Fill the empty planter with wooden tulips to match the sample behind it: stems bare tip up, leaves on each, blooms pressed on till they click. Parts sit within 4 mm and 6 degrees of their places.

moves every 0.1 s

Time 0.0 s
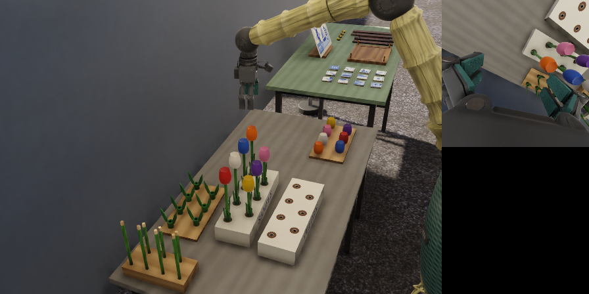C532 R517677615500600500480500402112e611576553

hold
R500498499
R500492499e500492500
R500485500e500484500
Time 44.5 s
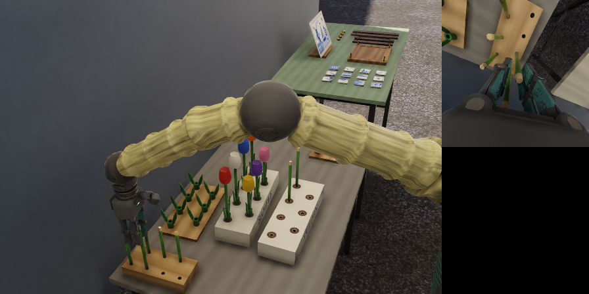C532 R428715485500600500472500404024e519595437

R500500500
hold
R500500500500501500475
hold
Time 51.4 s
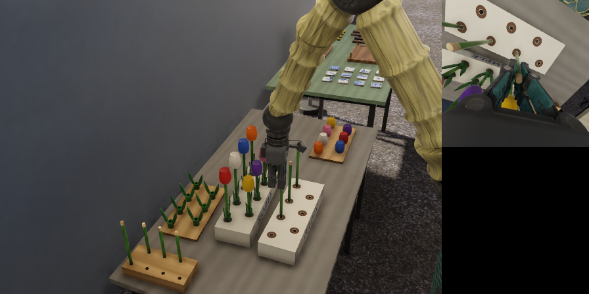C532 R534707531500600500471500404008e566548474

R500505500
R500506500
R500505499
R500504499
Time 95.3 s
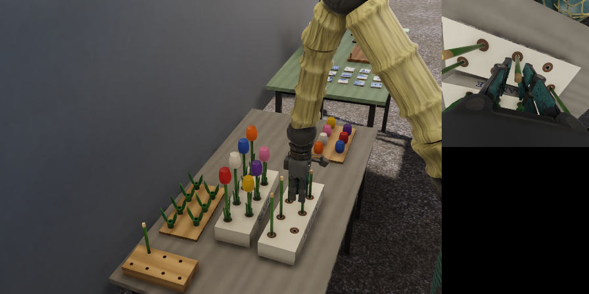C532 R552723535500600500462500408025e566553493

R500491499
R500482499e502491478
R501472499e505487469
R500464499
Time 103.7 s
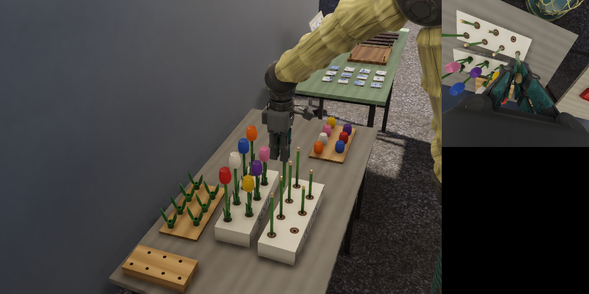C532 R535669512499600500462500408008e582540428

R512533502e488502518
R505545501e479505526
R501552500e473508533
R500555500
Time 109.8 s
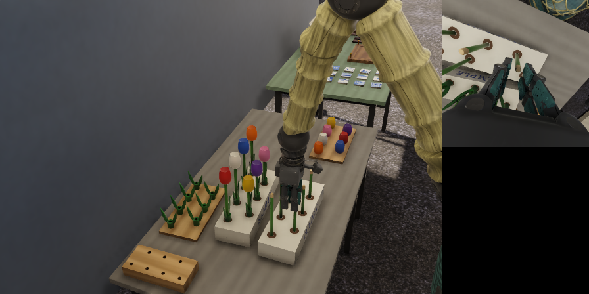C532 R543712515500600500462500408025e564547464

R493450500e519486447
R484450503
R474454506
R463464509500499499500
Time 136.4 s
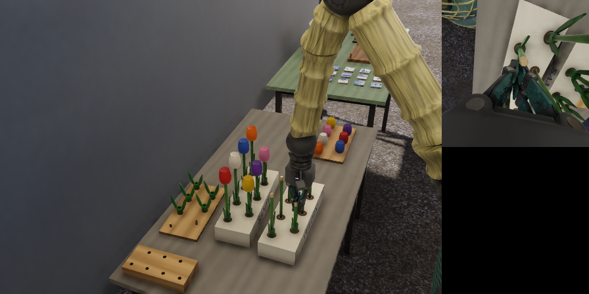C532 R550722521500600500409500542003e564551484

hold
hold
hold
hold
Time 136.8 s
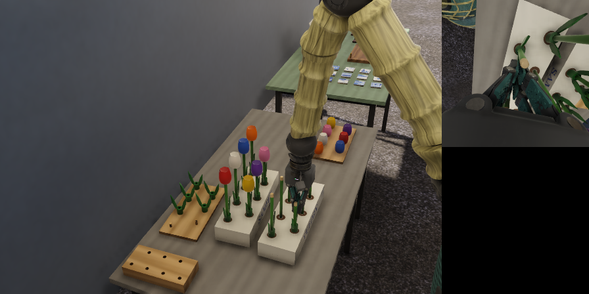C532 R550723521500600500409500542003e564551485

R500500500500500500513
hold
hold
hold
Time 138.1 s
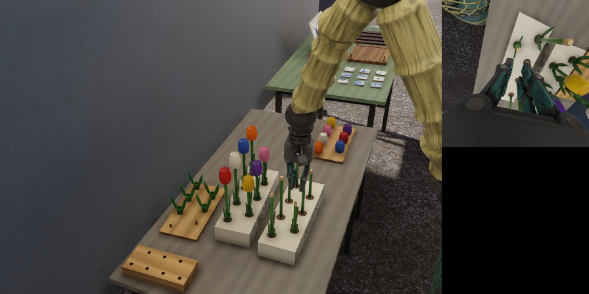C532 R548698522500600500405499531019e573542462

R473455508500483500500e514492474
R462465513500482499500
R455474516500482499500
R450483517500482500500
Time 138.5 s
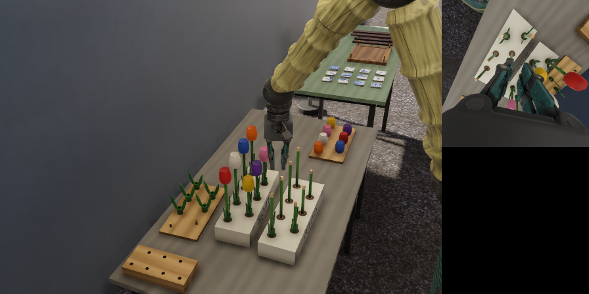C532 R531683528500600500400500505019e576540455

R448489517499482500500
R447494517499482500500
R446498517500482501500
R446501516500482501500
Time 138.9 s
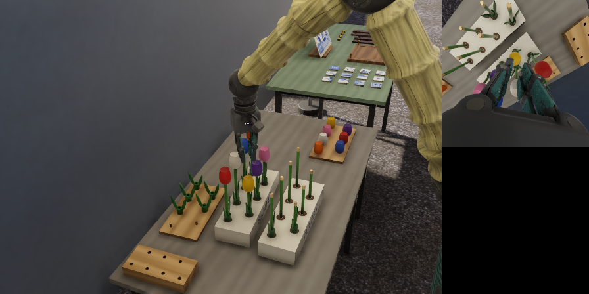C532 R508681535501600500402501478019e568545464

R447503517500482501500
R447505517500482501500
R447508517500482501500
R448511517501482501500
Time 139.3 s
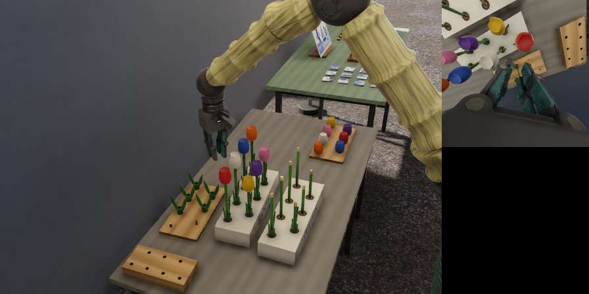C532 R485683543501600500412501453019e558553476

R448513516501482502500
R449517516500482502500
R451521516500483501500
R454527515500483501500
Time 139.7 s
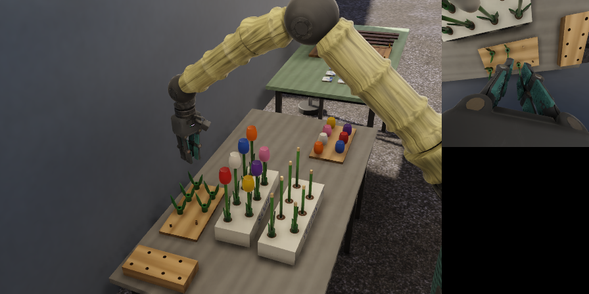C532 R463691550501600500427501431019e546567488

R457531513500482501500
R463536512500483501500e474541522
R469541510500483502500e476541519
R476547507500483502500e481539519
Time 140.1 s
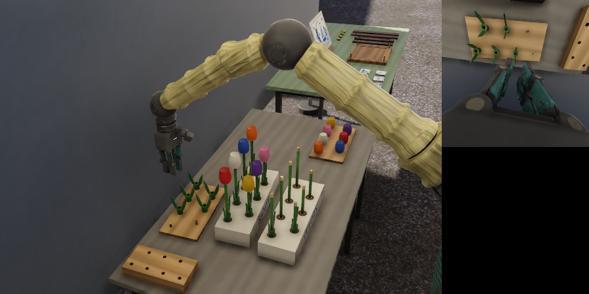C532 R448707555501600500448500415019e535585498

R483549505500484501500
R491544503500486501500
R496535500500489501500
R500523499501494501500
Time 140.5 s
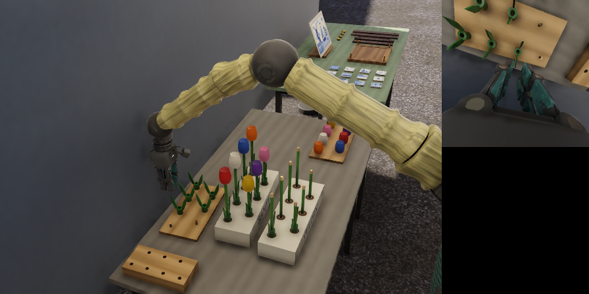C532 R444725557501600500465500406019e529598504

R501514499
R501507499500500501500
hold
hold
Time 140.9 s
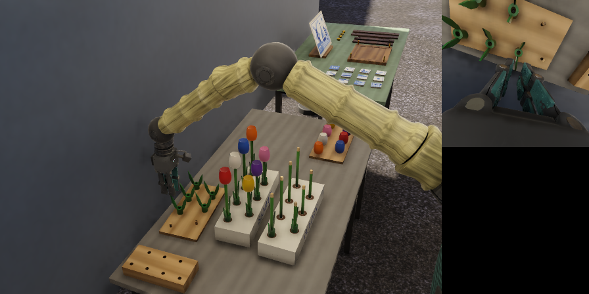C532 R445728557500600500465500406019e528600505

R500499499
hold
hold
hold
R497503500
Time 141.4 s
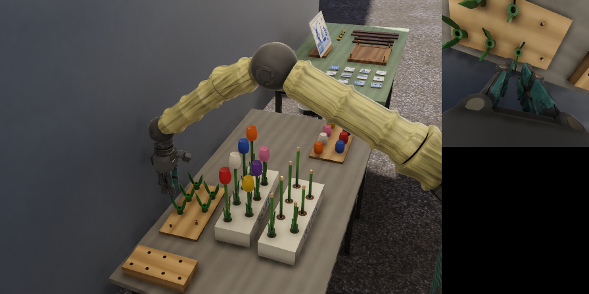C532 R444727557500600500465500406019e528600505

R495508501
R495513501
R496514501
R498512501
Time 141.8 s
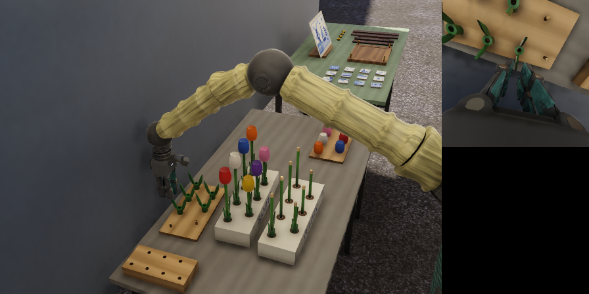C532 R442732557500600500465500406019e526605506

R500508500
R500503499
hold
R501499499500500500481
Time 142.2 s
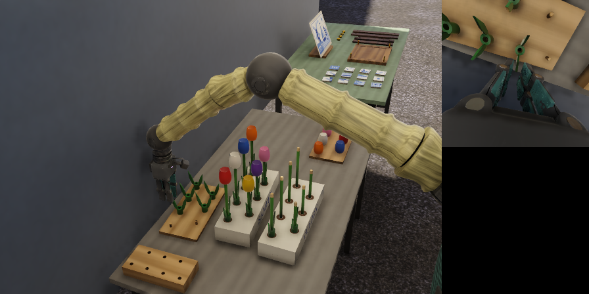C532 R442735557500600500465500406019e525607506

hold
hold
hold
hold
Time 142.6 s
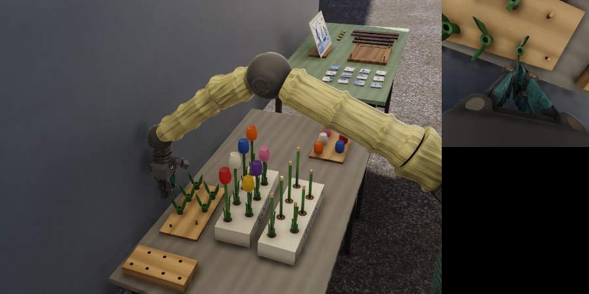C532 R442735557500600500465500406003e526607506

hold
R500492500
R500483500500501500500
R500473499500504500500
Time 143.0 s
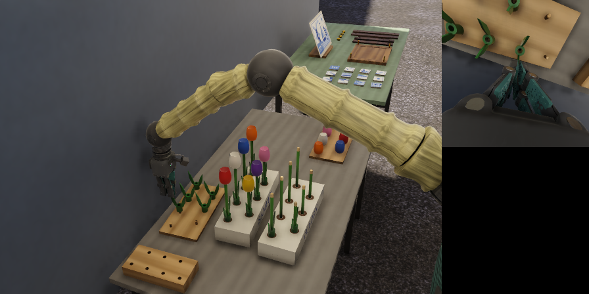C532 R442730557500600500464500407003e526605506

R501466499500507500500
R503457498500512500500
R505449498500516500500
R509445497500517499500
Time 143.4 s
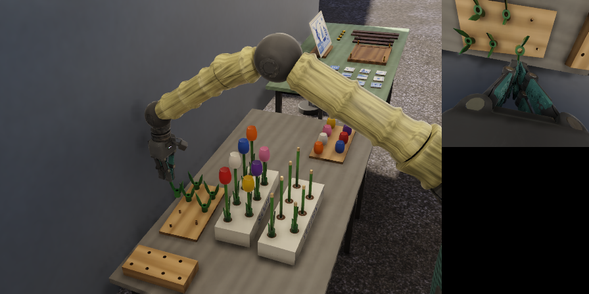C532 R444711557499600500446499416003e530594502

R514446496500518499500
R518447495500518499500
R522450495500518499500
R528453494500518499500
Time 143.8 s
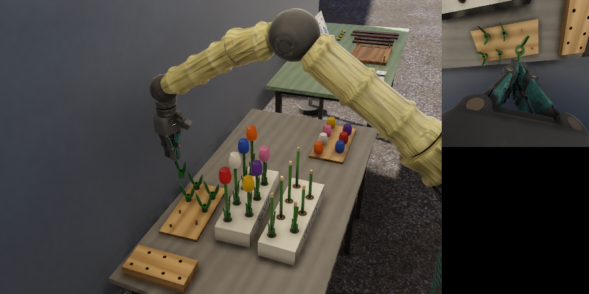C532 R452689555500600500426500433003e538578494

R533456492500518500500
R538461491500518499500
R542465490500518499500e524467472
R545471490500518499500e525469471
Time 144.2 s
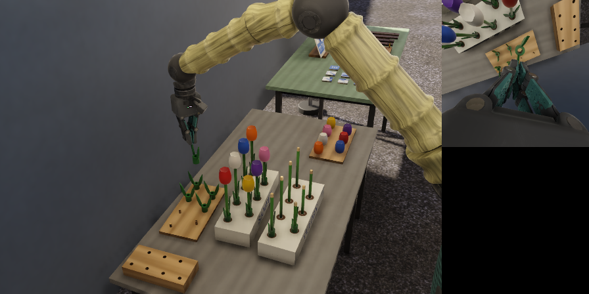C532 R467674552499600500412499453003e549562483

R548476489500518499500e526471472
R551481489500518499500e526473472
R552484489500518499500
R553487488500518499500
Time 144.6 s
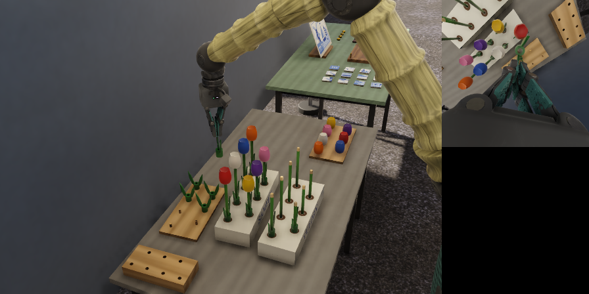C532 R491665547499600500402499482003e562550471

R553490488500518499500
R554493488499518499500
R553495488499518499500
R550499489500517499500
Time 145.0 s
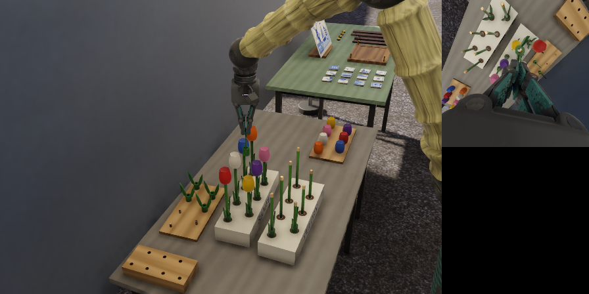C532 R514662542499600500400499509003e573541460

R547502490500516498500
R541506491500514498500
R535511492500512499500
R529517494500511499500
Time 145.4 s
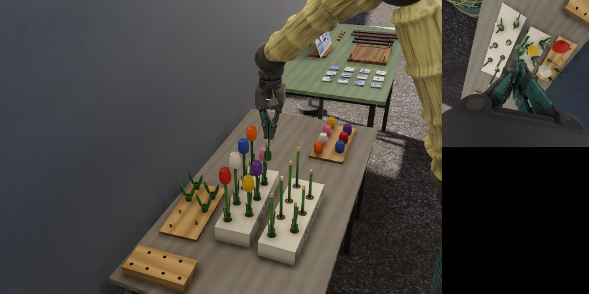C532 R531665538500600500404500529003e578538452

R523520495500510499500
R514524496500509500500
R508526498500508500500
R504521499500505500500
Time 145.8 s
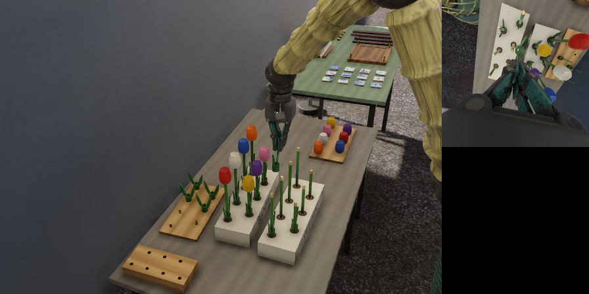C532 R536676537500600500409500541003e576540453

R501513500
R500505499
hold
R500500499
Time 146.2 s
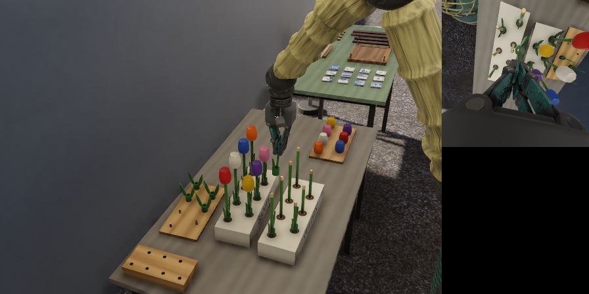C532 R536678537500600500409500541003e574541455

hold
hold
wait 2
R501500500
R503501501
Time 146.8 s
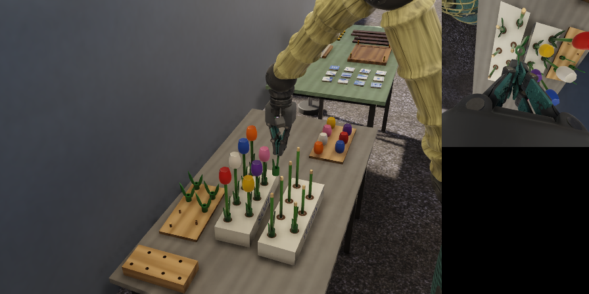C532 R537678537500600500409500541003e574541455

R505501501
R506501500
R506501500500501500500
R505501501
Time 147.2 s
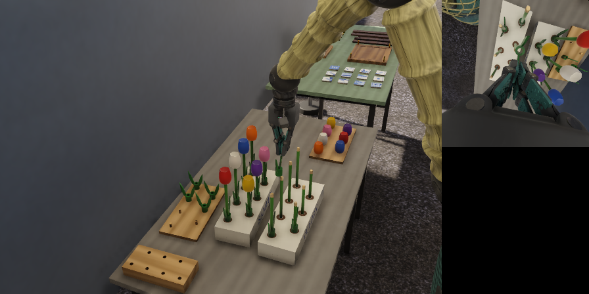C532 R539679537500600500409500542003e575540456

R505501501
R505502501
R505503501
R503504500
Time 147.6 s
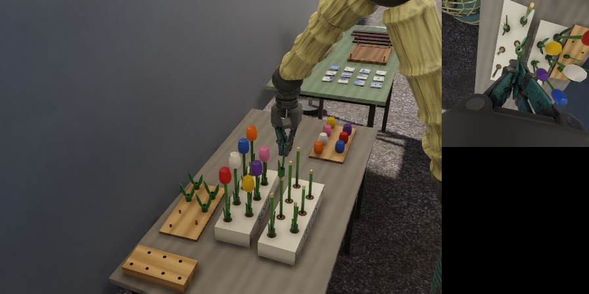C532 R541680538500600500409500542003e575540457

R501505500
R500505499
R500505499
R501505499
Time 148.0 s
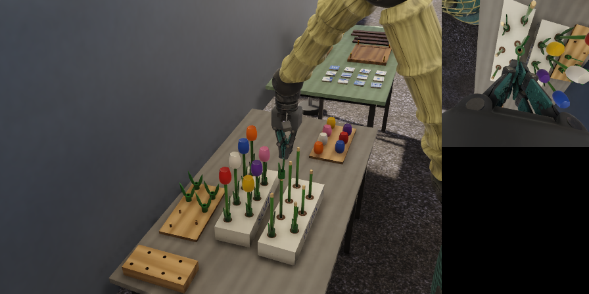C532 R541683538500600500409500542003e575540459

R501504500
hold
hold
R500499499
hold
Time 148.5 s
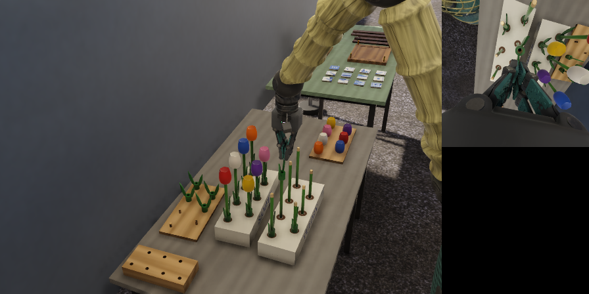C532 R541683538500600500409500542003e574541460

hold
R500500499
hold
R500499499
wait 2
R500506500
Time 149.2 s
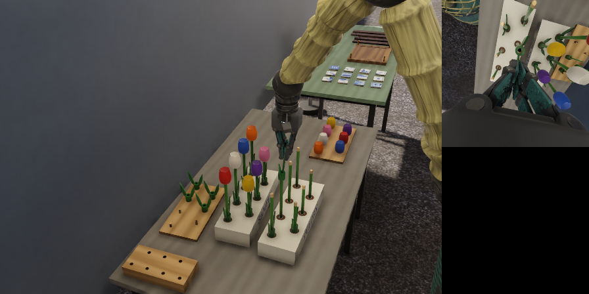C532 R541683538500600500409500542003e574541459

R500515499
R500524500
R500530500
R500533500
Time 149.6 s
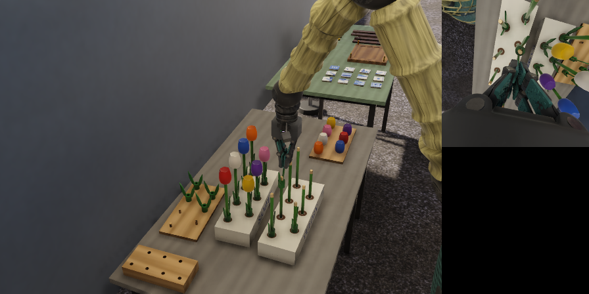C532 R541693538500600500409500542003e570543466

R500534499
R501534499
R501533500
R501533500
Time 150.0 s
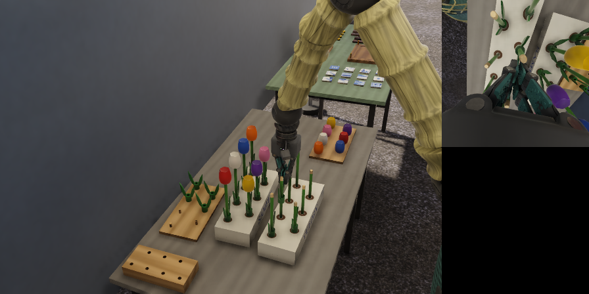C532 R541708538500600500409500542003e565549478

R500532499
R500527499
R500521500
R500514500
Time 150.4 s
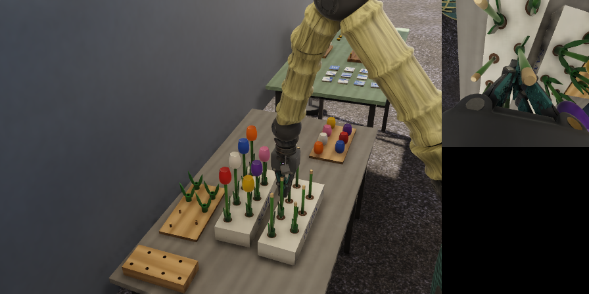C532 R541719538500600500409500542003e560555488

R501509499
R500504499
hold
hold
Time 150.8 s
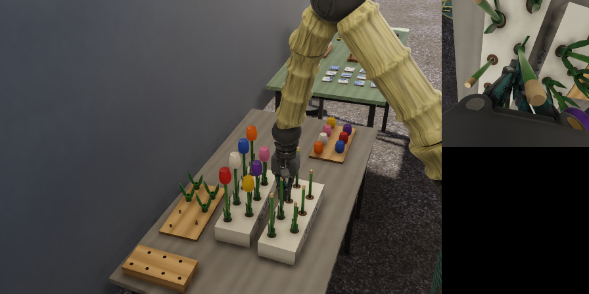C532 R541723538500600500409500542003e560556491

hold
R500499500500500500513
hold
hold
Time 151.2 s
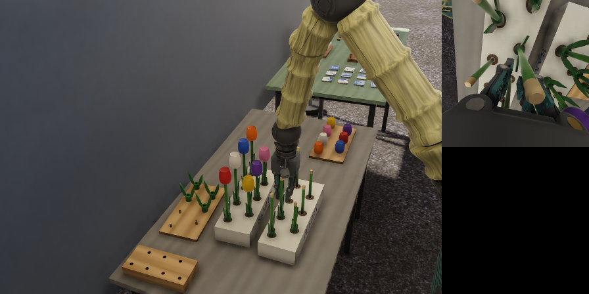C532 R541723538500600500409500542019e560556491

R501500499
hold
hold
hold
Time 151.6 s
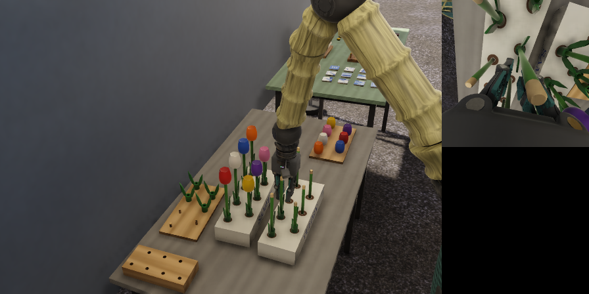C532 R541723538500600500409500542019e560556491

R500492500
R500483500
R500472499
R500463499
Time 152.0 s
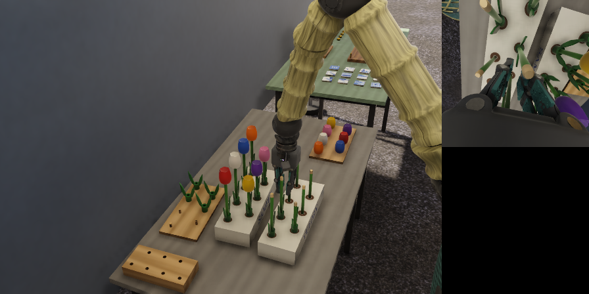C532 R541714538500600500409500542019e562552485

R499455499500496499500
R499449500500492499500e519480460
R497447501500487500500e524480464
R495446501500484500500e528481471
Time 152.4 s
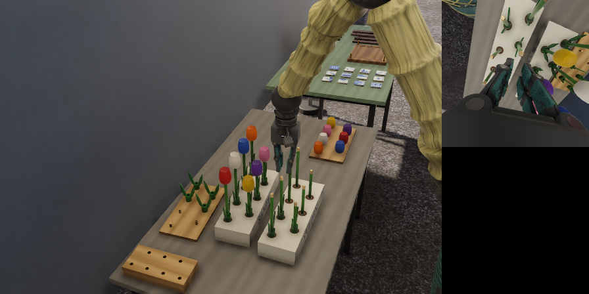C532 R540692538500600500404500529019e571544469

R490447502500482500500e527484477
R485449505500482500500e524487483
R476455507500482499500e516492492
R467461509500481499500e508496501
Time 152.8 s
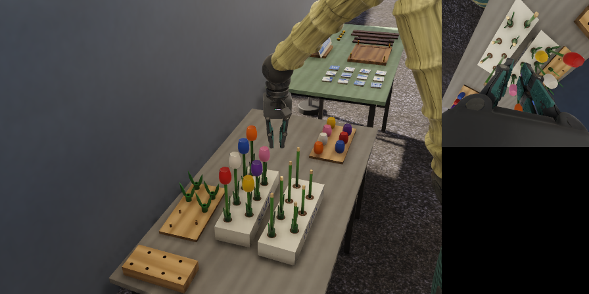C532 R532671540500600501400500502019e581538461

R458474511499481500500e497502511
R452486513499481500500e488508520
R448500513500482500500e481513527
R448510513500482500500e476516530
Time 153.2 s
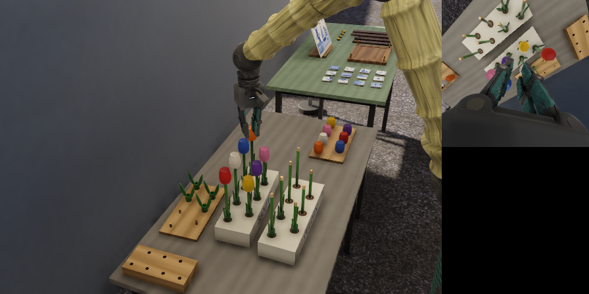C532 R515666545501600500402501478019e577540468

R450518513500482501500
R452523513500482501500
R454526512500482501500
R455529511500481501500
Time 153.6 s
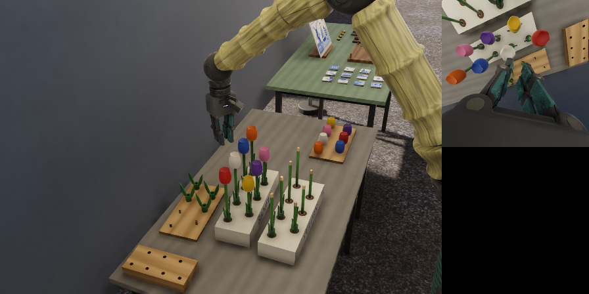C532 R491676551501600500414501449019e565550482

R457532511500481502500
R459534510500482502500
R464539509500482501500
R469544508501482501500
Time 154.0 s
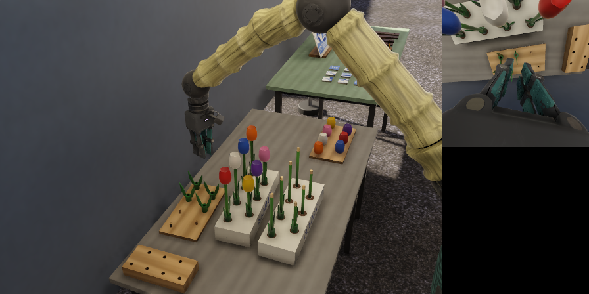C532 R475692556501600500431501428019e553563495

R476548506501482501500
R482550504500482501500
R488552502500482501500
R493552502500482501500
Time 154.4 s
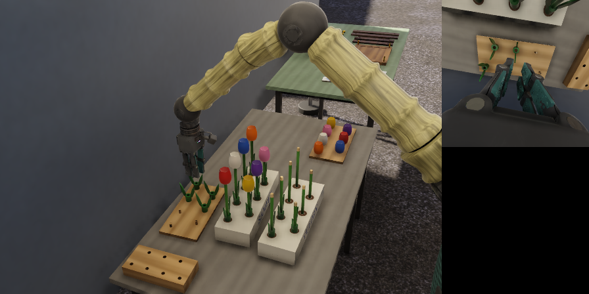C532 R467713558501600500453501412019e544577505

R497544500500486501500
R499533499500490501500
R500521499500494501500
R501513499500498501500
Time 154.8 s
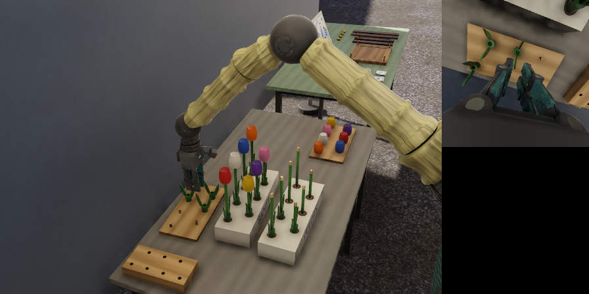C532 R466726558501600500465500406019e541586511

R501506500
hold
R500500499
hold
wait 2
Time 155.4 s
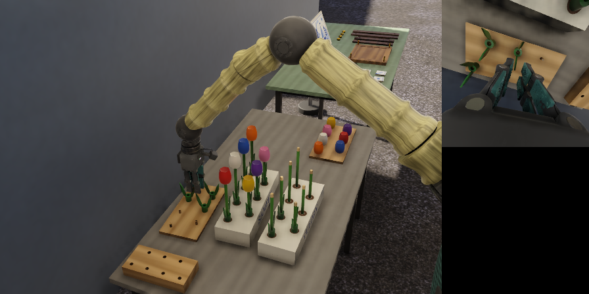C532 R466727558500600500465500406019e540587511

R498503500
R495508501
R494513502
R495515502
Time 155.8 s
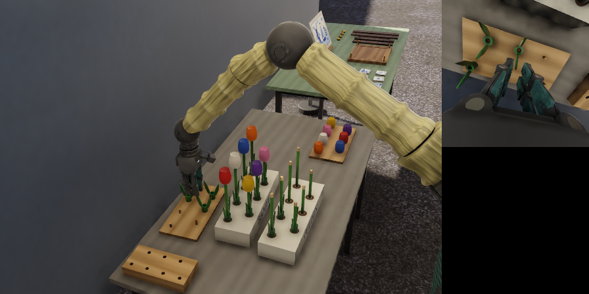C532 R464732559500600500465500406019e538590512

R498513501
R500507500
R501503499
hold
